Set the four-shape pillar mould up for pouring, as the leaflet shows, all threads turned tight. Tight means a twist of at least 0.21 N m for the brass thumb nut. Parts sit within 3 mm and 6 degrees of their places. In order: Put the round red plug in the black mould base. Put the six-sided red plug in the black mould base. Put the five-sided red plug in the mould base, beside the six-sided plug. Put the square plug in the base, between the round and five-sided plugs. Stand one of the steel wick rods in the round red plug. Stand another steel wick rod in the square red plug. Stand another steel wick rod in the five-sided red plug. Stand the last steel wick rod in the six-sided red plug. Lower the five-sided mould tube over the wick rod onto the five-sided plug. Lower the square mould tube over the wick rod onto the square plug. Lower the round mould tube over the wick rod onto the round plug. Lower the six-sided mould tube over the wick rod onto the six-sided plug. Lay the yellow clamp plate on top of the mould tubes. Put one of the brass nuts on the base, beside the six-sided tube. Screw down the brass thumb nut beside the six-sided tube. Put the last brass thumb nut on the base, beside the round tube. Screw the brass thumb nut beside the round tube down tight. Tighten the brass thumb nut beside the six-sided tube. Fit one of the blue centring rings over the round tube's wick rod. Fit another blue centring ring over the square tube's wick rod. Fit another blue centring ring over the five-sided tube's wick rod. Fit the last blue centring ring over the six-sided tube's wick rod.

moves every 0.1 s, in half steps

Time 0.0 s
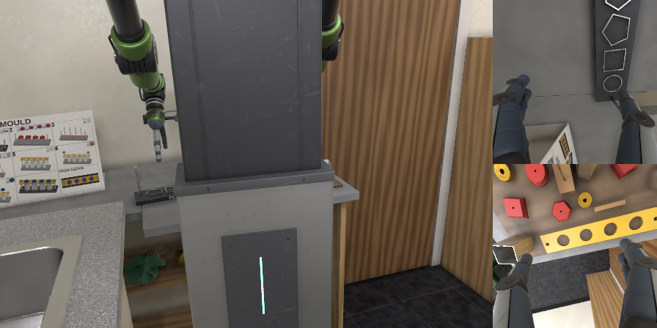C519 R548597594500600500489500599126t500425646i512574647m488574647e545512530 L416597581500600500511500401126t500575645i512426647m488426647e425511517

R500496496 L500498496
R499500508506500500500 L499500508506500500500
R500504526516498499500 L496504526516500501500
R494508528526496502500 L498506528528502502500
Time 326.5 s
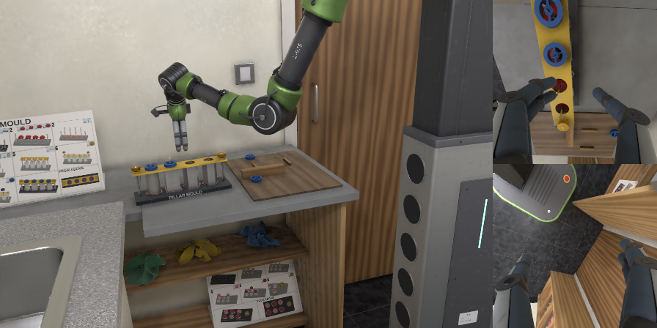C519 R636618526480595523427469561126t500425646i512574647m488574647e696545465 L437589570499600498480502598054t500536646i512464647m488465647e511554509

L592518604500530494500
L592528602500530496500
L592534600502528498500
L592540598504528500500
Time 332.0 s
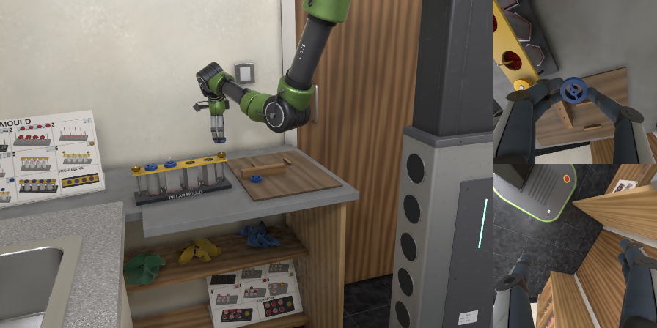C519 R636618526480595523427469561126t500425646i512574647m488574647e696545465 L466591594501600498510501599032t500525645i512475647m488476646e521555516

L433468384
L438478380500504500500
L442490381
L447498385502504502500
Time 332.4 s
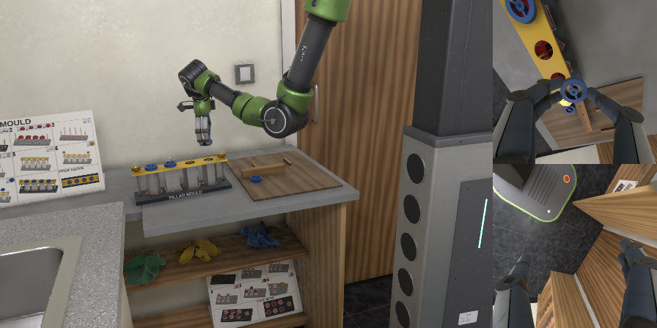C519 R636618526480595523427469561126t500425646i512574647m488574647e696545465 L456588575501600499512501599032t500525645i512475647m488476646e519557508

L458506400
L469508419502502502500
L482506450
hold
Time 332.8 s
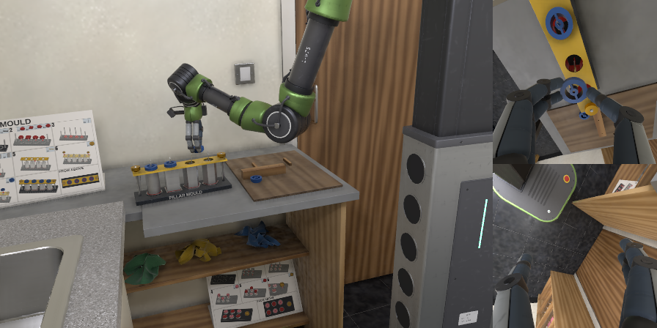C519 R636618526480595523427469561126t500425646i512574647m488574647e696545465 L451589563500600500513500599032t500525645i512475647m488476646e519558502

L499500492
hold
hold
L490500503
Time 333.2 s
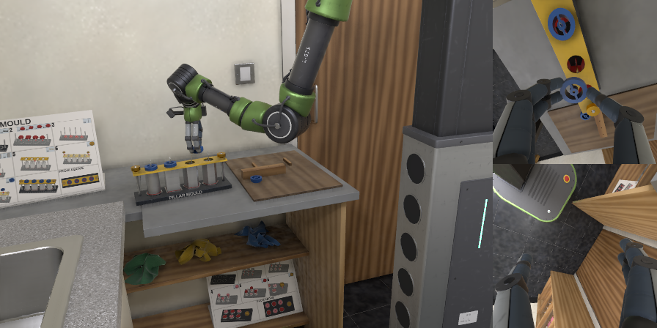C519 R636618526480595523427469561126t500425646i512574647m488574647e696545465 L451590562500600500513500599032t500525645i512475647m488476646e519558502

L477500506500502500500
L469504509
L469510507498504500500
L477520506
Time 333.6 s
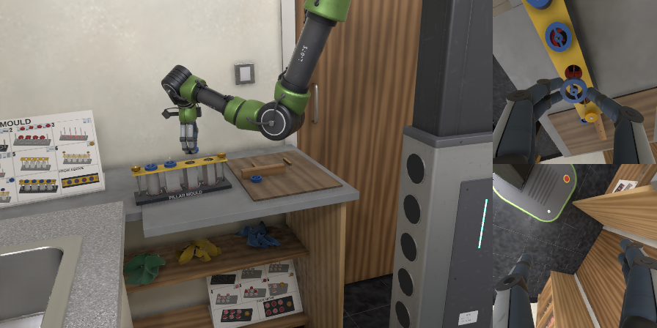C519 R636618526480595523427469561126t500425646i512574647m488574647e696545465 L446591564500600499515501599032t500525645i512475647m488476646e516557504

L486528501
L490532497
L488530495
L490520495
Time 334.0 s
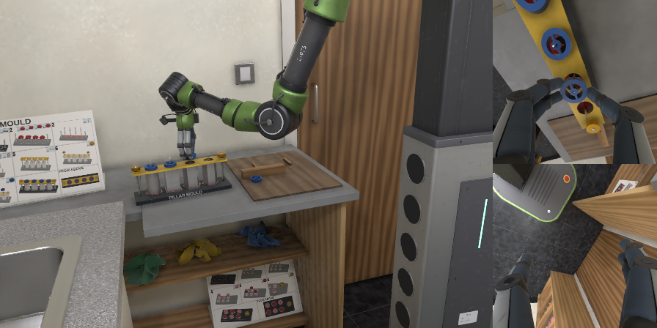C519 R636618526480595523427469561126t500425646i512574647m488574647e696545465 L444596564500600499515501599032t500525645i512475647m488476646e515556504

hold
hold
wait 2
L504500498502498500500
L504504498
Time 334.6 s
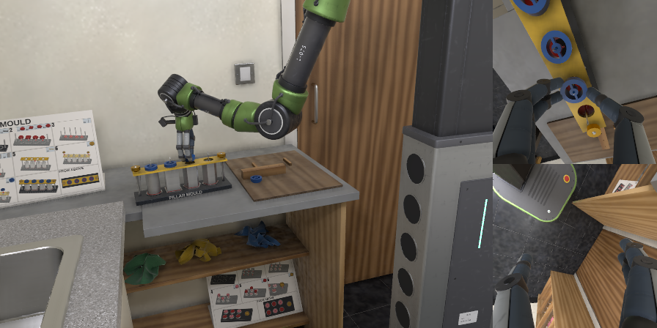C519 R636618526480595523427469561126t500425646i512574647m488574647e696545465 L443597564500600499515501599032t500525645i512475647m488476646e514556504

L504508498
L502510500502498500500
L502510500
L502510498
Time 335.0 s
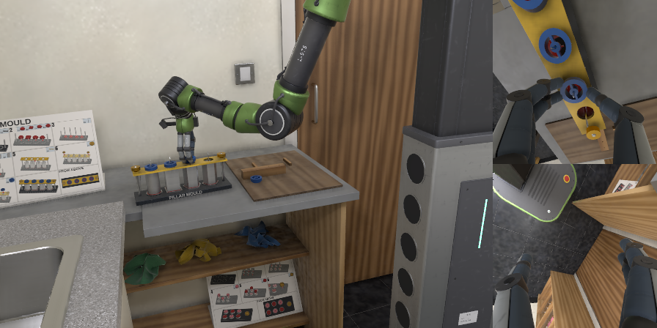C519 R636618526480595523427469561126t500425646i512574647m488574647e696545465 L443598564500600500514500599032t500525645i512475647m488476646e515556504

L502508498
hold
hold
hold
Lt500495499i500505499m500505499
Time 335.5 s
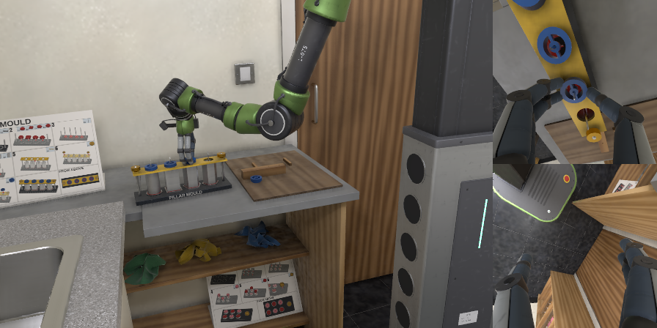C519 R636618526480595523427469561126t500425646i512574647m488574647e696545465 L443600564500600500514500599032t500525645i512475647m488476646e515556504

Lt500499500i500500501m500501500
Lt500501500i500498500m500498500
Lt500502500i500497500m500497500
Lt500503500i500496500m500496500
